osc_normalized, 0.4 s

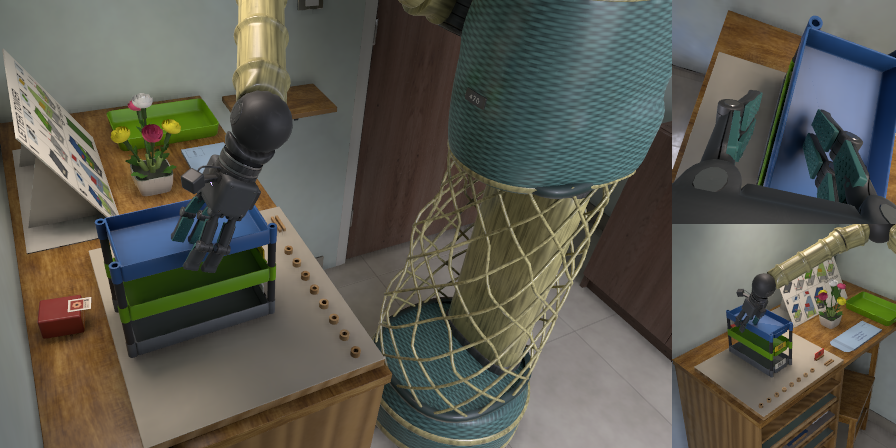R 890 128 226, 46 -5 -88, -8 -100 2, 59. Base. Camera 1110 805 838, -46 -64 -62, -85 52 8

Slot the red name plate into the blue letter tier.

[-0.005, -0.001, 0.012, 0.000, 0.000, 0.000, -0.42, 0.000, 0.000, 0.000]
